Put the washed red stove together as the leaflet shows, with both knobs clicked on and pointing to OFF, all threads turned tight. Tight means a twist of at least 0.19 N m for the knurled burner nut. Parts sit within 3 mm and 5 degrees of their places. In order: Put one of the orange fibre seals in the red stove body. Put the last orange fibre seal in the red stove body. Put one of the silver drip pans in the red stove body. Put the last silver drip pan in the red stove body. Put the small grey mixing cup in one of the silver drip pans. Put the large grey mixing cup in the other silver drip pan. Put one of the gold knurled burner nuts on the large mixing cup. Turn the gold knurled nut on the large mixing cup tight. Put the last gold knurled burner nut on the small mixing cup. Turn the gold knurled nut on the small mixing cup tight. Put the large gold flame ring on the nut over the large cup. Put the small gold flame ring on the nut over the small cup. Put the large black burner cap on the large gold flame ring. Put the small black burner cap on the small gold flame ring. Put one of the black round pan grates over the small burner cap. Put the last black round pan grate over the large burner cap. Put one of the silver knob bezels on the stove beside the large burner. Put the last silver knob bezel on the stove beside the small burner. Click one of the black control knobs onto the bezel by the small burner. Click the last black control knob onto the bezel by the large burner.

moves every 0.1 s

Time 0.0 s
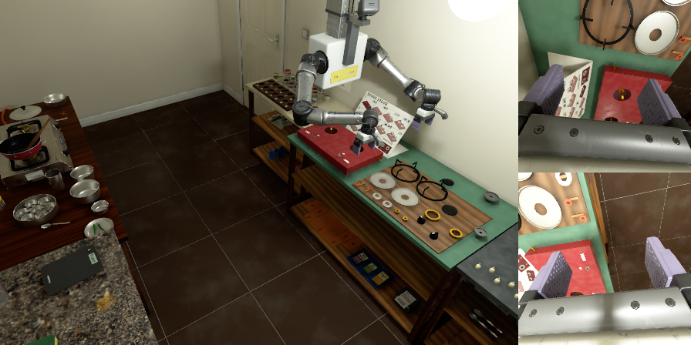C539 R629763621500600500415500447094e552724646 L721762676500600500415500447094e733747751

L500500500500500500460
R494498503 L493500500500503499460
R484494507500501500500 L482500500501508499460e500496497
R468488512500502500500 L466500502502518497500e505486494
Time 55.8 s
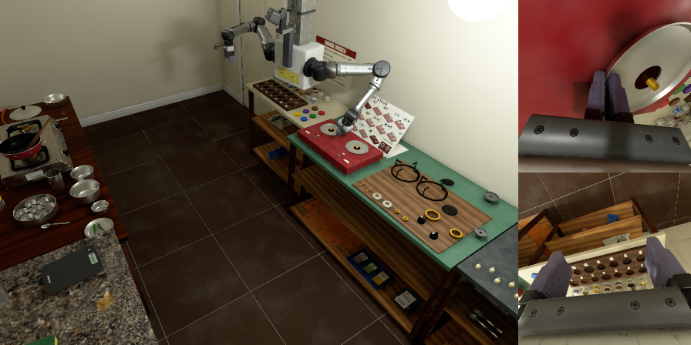C539 R438761919500600500458500591094e494715978 L631829760475593527438463569006e686725781

hold
hold
hold
L502502497
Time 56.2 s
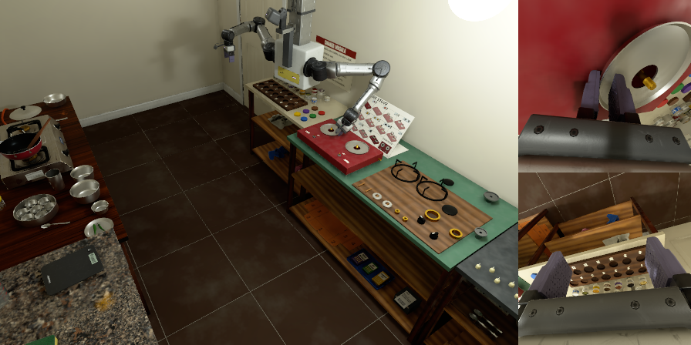C539 R438761919500600500458500591094e494715978 L630828761475593528438463569015e686725781

hold
L503497496
L505489493e502495510
L511479487e502489515
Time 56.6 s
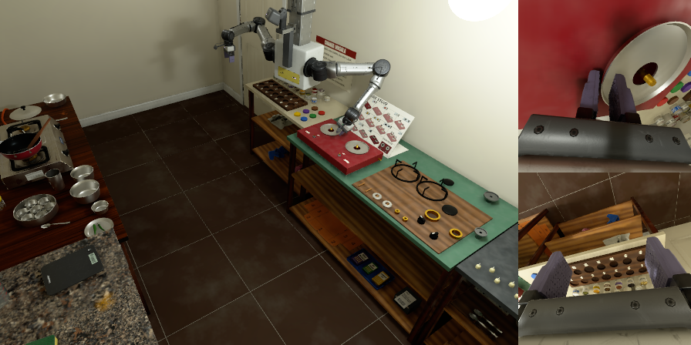C539 R438761918500600500458500591094e494715978 L631825758475593527438463569017e686724782

L519471478498500499500e501485518
L527473467497500497500e500486512
L533480457495500495500e499492502
L537490450494500494500e499499494
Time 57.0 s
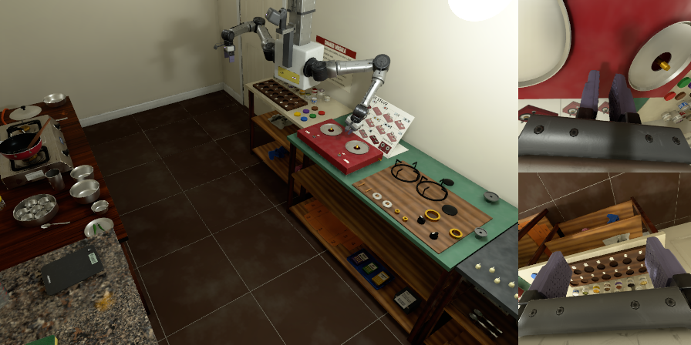C539 R438761919500600500458500591094e494715978 L643815744480595522436470571017e686719787

L539496448493500494500e498504487
L539501448492500493500e498507484
L539503448492500493500e497508480
L539505447492501493500e496510478
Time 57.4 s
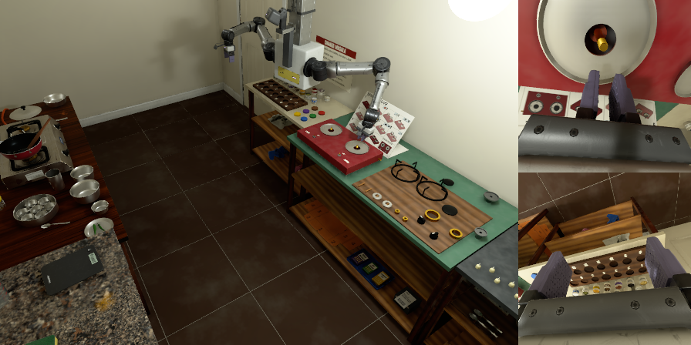C539 R438761919500600500458500591094e494715978 L660815722489599512434483574017e685721781

L539505447492501493500e495512476
L538507449492500493500e494514475
L536509451493500494500e492514472
L529513460495500495500e492516475
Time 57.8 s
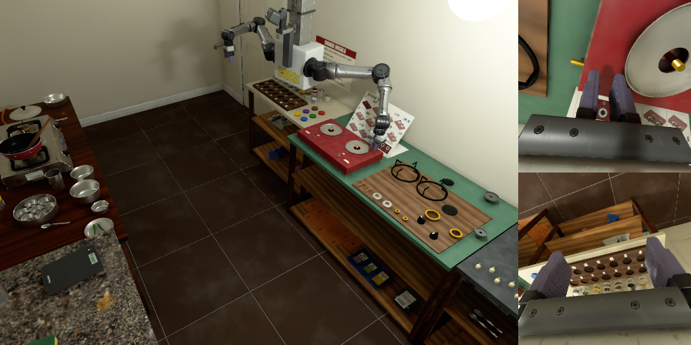C539 R438761919500600500458500591094e494715978 L675818702497600503434496575017e683727770

L519516473497500496500e493515480
L510515487498500497500e495509487
hold
L501502499
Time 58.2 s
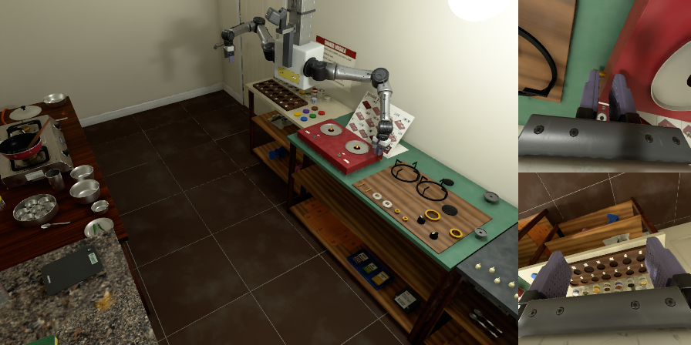C539 R438761919500600500458500591094e494715978 L679823697500600500434500575017e681731764

hold
hold
hold
B500501500
B501504500
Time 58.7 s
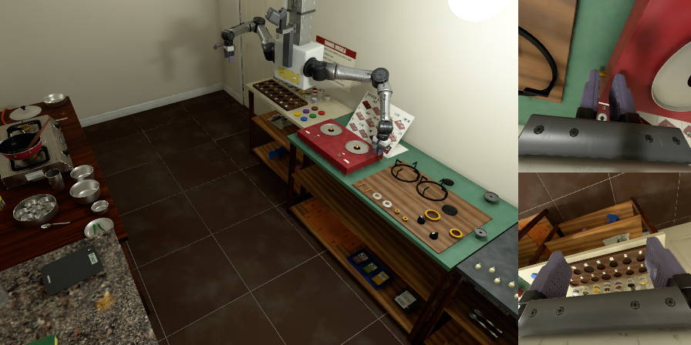C539 R438761919500600500458500591094e494715978 L679823696500600500434500575017e681731764

B502509500
B502516500
B503523500
B505530500
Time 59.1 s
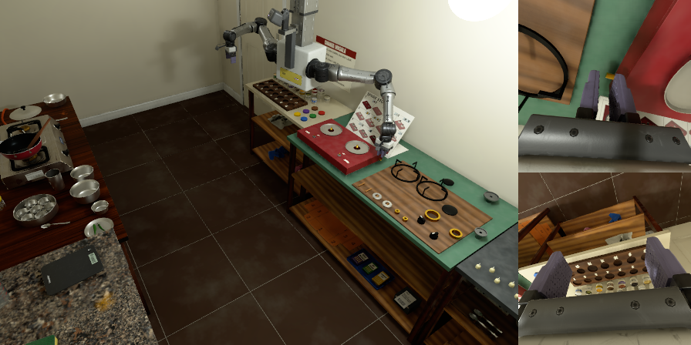C539 R443761912500600500458500591094e497715973 L683823690500600500434500575017e684731759

B507536500
B508542500
B508547500
B508553500
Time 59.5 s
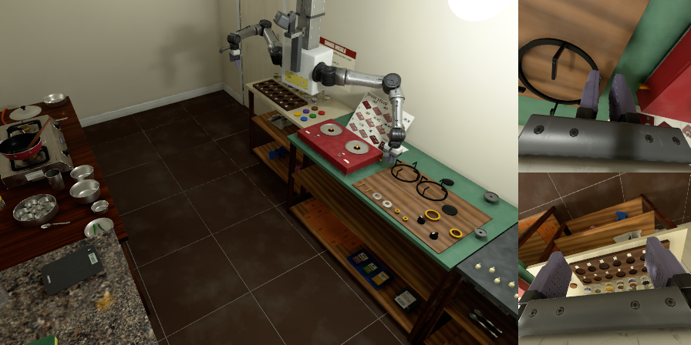C539 R452761897500600500458500591094e506715959 L693823674500600500434500575017e693731744

B509557500
L501499499 B511561500
B512565500
B512568500
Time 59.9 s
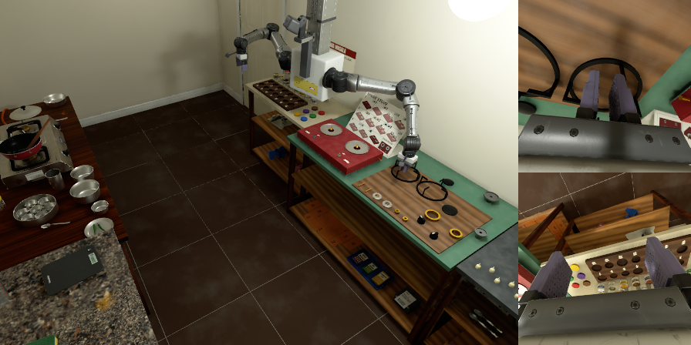C539 R466761874500600500458500591094e520715937 L707823652500600500434500575017e706731722

B512571500
B512573500
B512574500
B513574500
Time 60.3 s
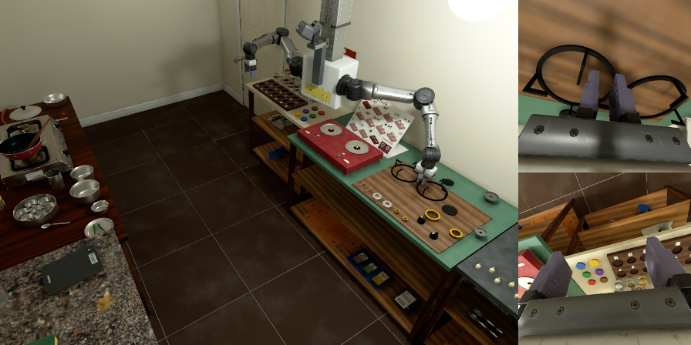C539 R483761847500600500458500591094e536715911 L724823625500600500434500575017e723731696

B513574500
B512574500
B512573500
B512571500
